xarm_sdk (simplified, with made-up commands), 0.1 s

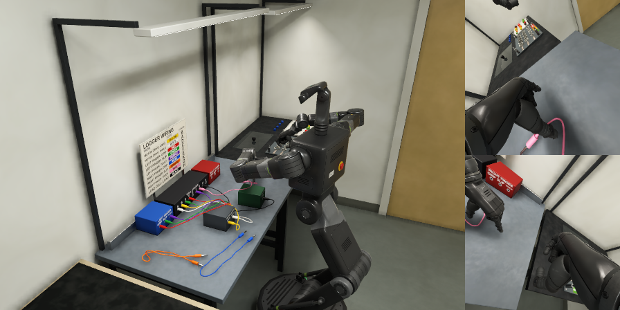R 400 -387 1000, 0 0 -100, 100 8 0, 16, tips 17 25 106, 17 69 107, 6 44 74, -10 40 66, -22 39 60. L 464 -186 861, 0 0 -100, -26 97 0, 65, tips 15 6 125, 15 -103 125, 6 -44 74, -10 -41 66, -21 -39 59. Base. Camera -663 1469 1947, 56 -71 -43, -78 -62 -1
right.set_servo_cartesian([399.9, -387.0, 999.7, 179.9, 0.0, 94.8])
right.set_gripper_position(144)
right.move_thumb(16.9, 25.0, 106.4)
right.move_index(17.0, 68.8, 107.5)
right.move_middle(6.2, 43.7, 74.3)
right.move_ring(-10.1, 40.4, 66.0)
right.move_little(-21.6, 39.1, 59.5)
left.set_servo_cartesian([464.4, -186.0, 860.5, -179.8, 0.0, -165.2])
left.set_gripper_position(572)
left.move_thumb(14.9, 6.3, 124.5)
left.move_index(15.3, -102.7, 124.7)
left.move_middle(6.0, -43.9, 74.1)
left.move_ring(-9.8, -40.6, 65.8)
left.move_little(-21.2, -39.2, 59.3)
base.move(0.0, 0.0, 0.0)

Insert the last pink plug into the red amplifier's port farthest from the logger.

right.set_servo_cartesian([400.1, -387.5, 999.1, 179.8, 0.0, 94.8])
right.set_gripper_position(147)
right.move_thumb(16.8, 24.5, 106.3)
right.move_index(16.8, 68.7, 107.2)
right.move_middle(5.9, 43.8, 74.9)
right.move_ring(-10.2, 40.4, 66.3)
right.move_little(-21.2, 39.1, 59.8)
left.set_servo_cartesian([464.2, -185.8, 868.4, -179.9, 0.0, -165.2])
left.set_gripper_position(567)
left.move_thumb(14.9, 7.7, 124.3)
left.move_middle(6.0, -43.9, 74.2)
left.move_ring(-9.8, -40.6, 66.0)
left.move_little(-20.9, -39.2, 59.3)
base.move(-0.1, 0.2, 0.0)
